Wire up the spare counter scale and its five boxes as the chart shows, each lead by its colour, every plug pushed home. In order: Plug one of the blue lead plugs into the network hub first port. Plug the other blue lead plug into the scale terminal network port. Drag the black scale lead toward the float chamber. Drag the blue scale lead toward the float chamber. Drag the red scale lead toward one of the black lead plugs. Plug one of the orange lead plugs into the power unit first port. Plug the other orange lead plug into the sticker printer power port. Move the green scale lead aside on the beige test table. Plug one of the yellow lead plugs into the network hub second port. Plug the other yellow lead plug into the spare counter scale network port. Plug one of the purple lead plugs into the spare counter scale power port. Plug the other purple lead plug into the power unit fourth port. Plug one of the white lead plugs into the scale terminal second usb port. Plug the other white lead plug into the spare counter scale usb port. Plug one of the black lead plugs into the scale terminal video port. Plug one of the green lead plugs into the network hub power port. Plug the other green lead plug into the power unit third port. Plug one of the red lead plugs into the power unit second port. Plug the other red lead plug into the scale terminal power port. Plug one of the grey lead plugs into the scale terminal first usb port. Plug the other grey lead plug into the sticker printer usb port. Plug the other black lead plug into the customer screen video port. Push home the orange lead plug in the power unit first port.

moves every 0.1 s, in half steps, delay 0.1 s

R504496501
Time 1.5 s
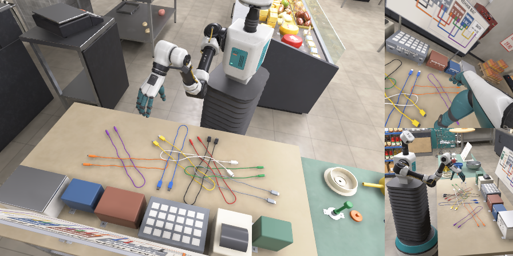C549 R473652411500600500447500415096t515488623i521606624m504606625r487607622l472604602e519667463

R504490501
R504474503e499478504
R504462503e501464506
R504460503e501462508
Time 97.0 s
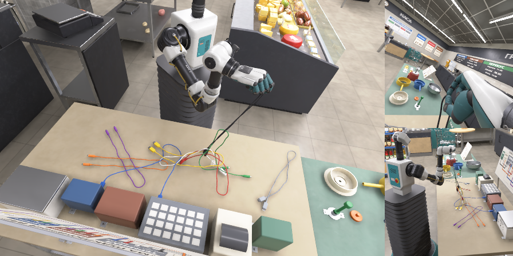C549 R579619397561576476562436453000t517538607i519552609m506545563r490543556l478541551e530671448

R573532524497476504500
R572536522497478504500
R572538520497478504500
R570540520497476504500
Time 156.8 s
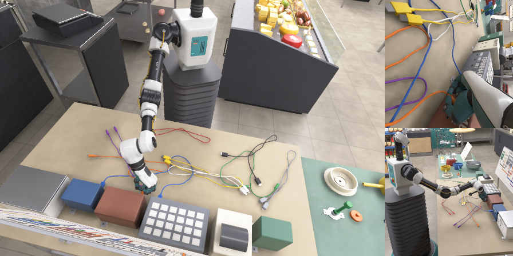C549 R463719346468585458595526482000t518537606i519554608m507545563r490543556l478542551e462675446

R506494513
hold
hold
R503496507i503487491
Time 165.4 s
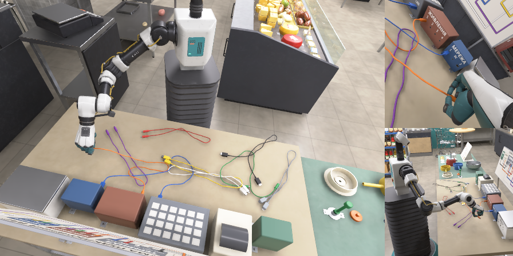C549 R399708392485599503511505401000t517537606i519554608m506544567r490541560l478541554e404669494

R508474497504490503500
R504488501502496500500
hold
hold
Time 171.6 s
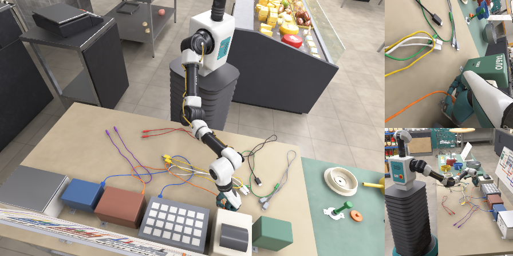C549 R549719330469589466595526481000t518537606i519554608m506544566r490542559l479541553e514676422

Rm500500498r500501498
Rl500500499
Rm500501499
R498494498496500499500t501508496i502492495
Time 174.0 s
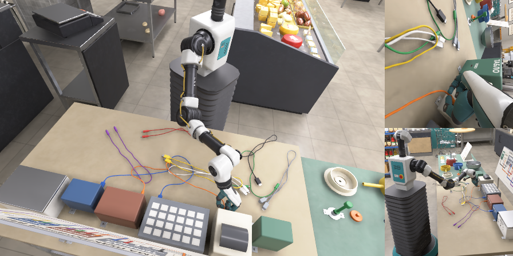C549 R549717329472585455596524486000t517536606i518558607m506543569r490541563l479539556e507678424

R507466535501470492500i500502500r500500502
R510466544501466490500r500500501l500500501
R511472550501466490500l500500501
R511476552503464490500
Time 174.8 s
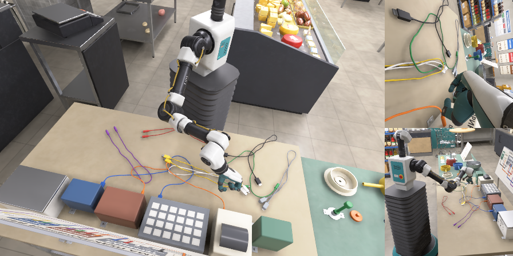C549 R554708346503588452595513529007t517531607i518562607m506543574r490540566l478539559e488673425

R510500544505464491500
R509504540507464491500
R506506529507466493500
R505504521507468493500
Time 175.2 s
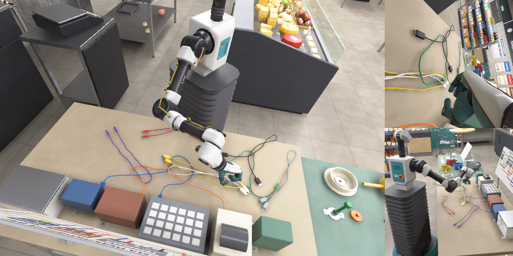C549 R557709356522589459583505555007t517531607i518562607m506543574r490540566l478539559e484670424

R504504515507474495500
R503504508505480497500
hold
hold
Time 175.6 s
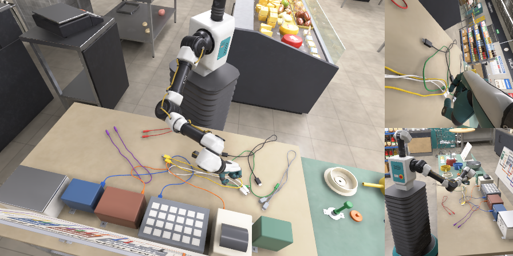C549 R558710358530589466574501568007t517531607i518562607m506543574r490540566l478539559e487671423

hold
R497498504505502505500t500502499
R497502506509504507500t500504498i500497499
R497506508511506510500t500503500i500497501
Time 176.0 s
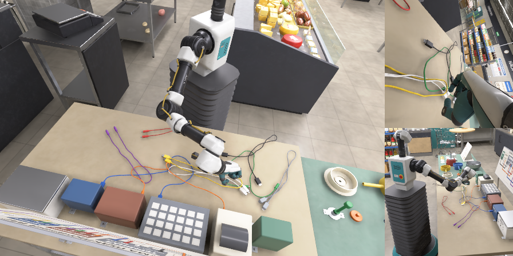C549 R558711358529590469573500568006t517532606i518562607m506543574r490540566l478539559e489671423

R495512509512506512500t500504499i500497499m500500499r500500499l500500499
R492516511512506512500t500500501i500499501m500500501r500500501l501500500
R492520511512506512500t501502498i501496498m500500499r500500499l501500499
R490524511512506512500t500498500i500500501m500500501r500500501l500500501
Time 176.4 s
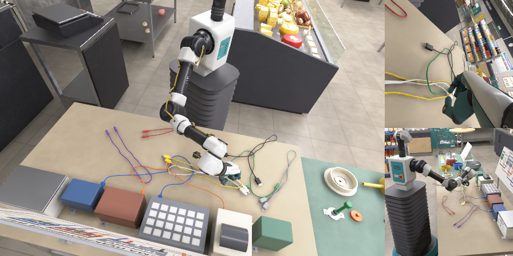C549 R557714360522594475576500566001t517536606i518560607m506543573r490540565l479539559e492672423

R490528513512504512500
R490532513509504507500t500499501
R490534513505504505500t500500501
R490532511504502503500
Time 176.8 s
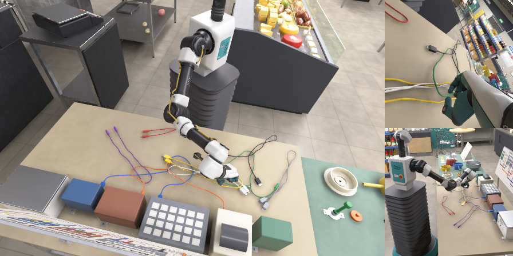C549 R555720362514597482578500563002t518534606i518559608m506543574r490540566l478539560e496675423

R495526507
R497514504
hold
hold
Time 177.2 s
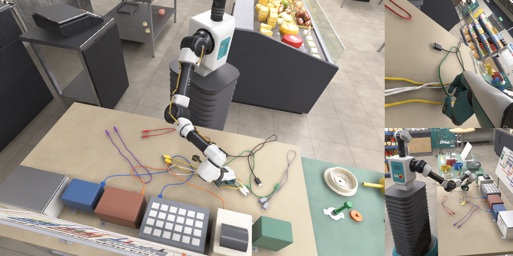C549 R553727363513598484578499562002t518534606i518559608m506543574r490540566l478539560e496676425

hold
Rt500505500i501495500
hold
Ri501494500
Ri500495499
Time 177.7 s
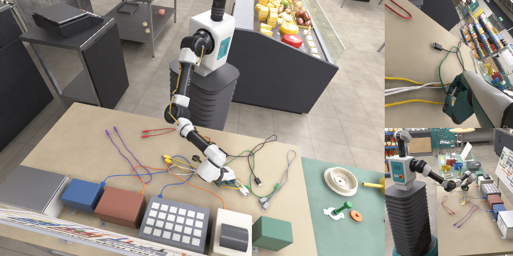C549 R553727363513598484578500562000t518538606i519556608m506543574r490540566l478539560e496676425

Ri500495499
Rt500503500i501495499
Rt500504499i501495498
Rt500505499
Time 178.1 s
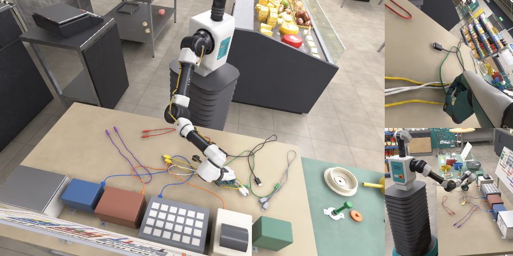C549 R553727363513598484578500562000t518539607i519552609m506543574r490540566l478539560e496676425

Rt500503498i500496497r500500499
Rt500505497i501494496m500500498r500500498l501500498
Rt501507495i502492494m500500497r500500497
Rm500500497r500500497l501500497
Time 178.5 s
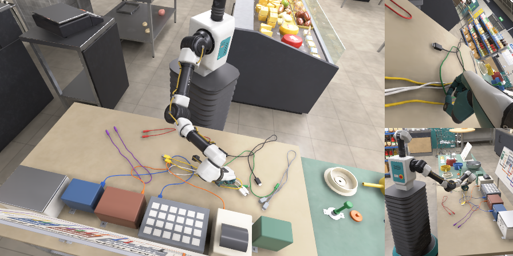C549 R553727363513598484578500562000t518539607i520552609m506543573r490540565l479539558e496676425

Rm500500497r500500497
Rm500500497r500500497l501500497
Rm500500497r500500497
Ri497493495m500500497r500500497l500500498
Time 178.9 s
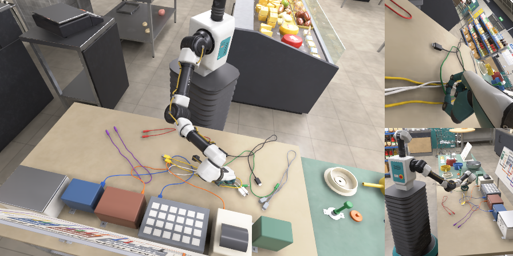C549 R553727363513598484578500562000t520539607i523552609m506543569r490540561l479539556e496676425

Rm500500497r500500497l500500498
R495492505m500500497l500500498
R486482510m500500497r500501498l500501498
R476470515
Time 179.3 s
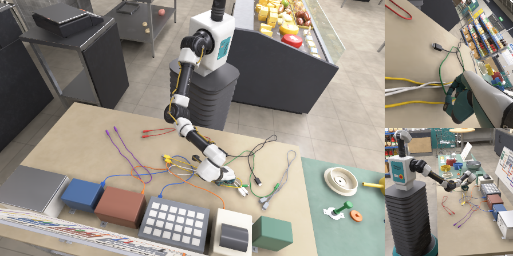C549 R553726364513598484578499562000t518539607i519552608m506543565r491540558l479539553e496676425

R469462518m500501498r499501499l500501499
R469456518r499501499l500501499
R471452518m500501499
R475450519502500498500r500501499l500501499
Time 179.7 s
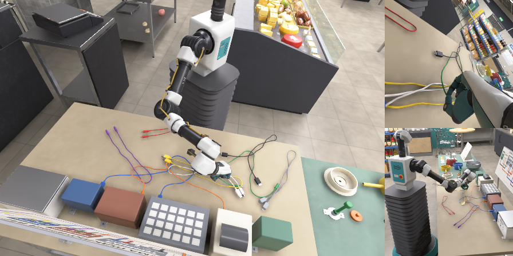C549 R547719367513598484578500562000t518539607i519552608m506544563r490541557l478541552e485672425

R479450521503500494500r500501499
R482450524505500495500r500502499
R486450528505498495500
R493454535505494495500
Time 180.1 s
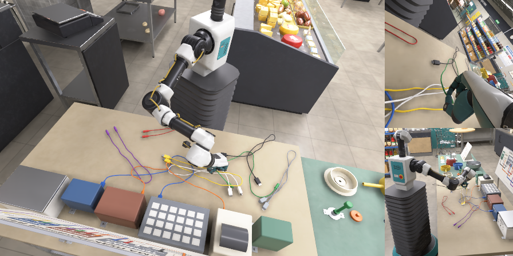C549 R543709371516598486578496562000t518539607i519552608m506545563r490543556l478542551e473660424

R500462542505492495500
R503472537505492497500
hold
R501494506
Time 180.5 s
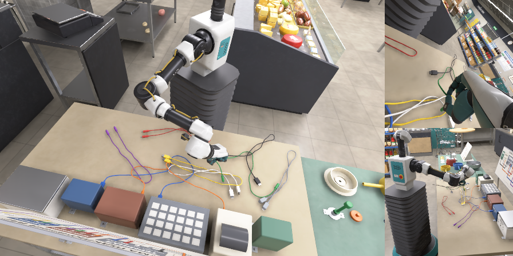C549 R543703378519598489575493566000t518539607i519552608m506545563r490543556l478542551e465647423

hold
hold
hold
R499490508500494500500
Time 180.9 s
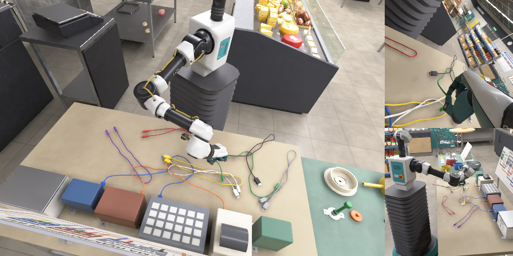C549 R543703378519598490575492566000t518539607i519552608m506545563r490543556l478542551e465647423

R498482514500488500500
R499476518498484500500
R501476520498480500500
R501478522500480502500
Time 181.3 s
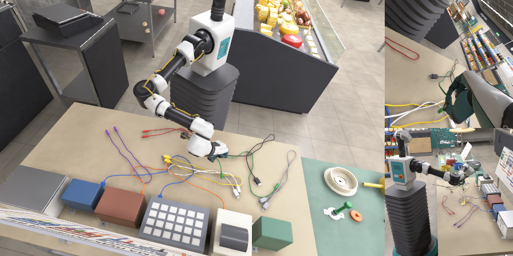C549 R543699381520597491567493574000t518539607i519552608m506545563r490543556l478542551e465645422

R505482525500480502500
R506488527500480500500
R508496529500480500500
R510502532500480500500
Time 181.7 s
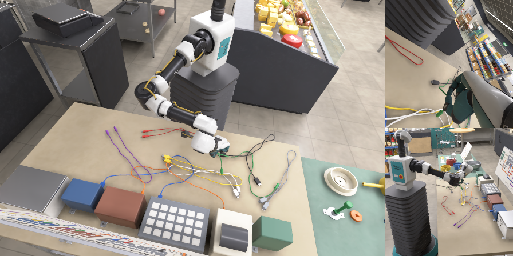C549 R544697385521598494558493581000t518539607i519552608m506545563r490543556l478542551e466647422

R513508534500478500500
R517518535500480500500
R520528533500482500500
R520538527500486502500
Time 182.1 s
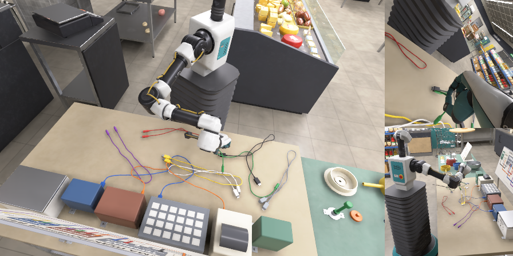C549 R547700392522598496545493589000t518539607i519552608m506545563r490543556l478542551e469654423

R520546519498492502500
R519550507498498502500
R516552498496504501500
R517552492496506501500
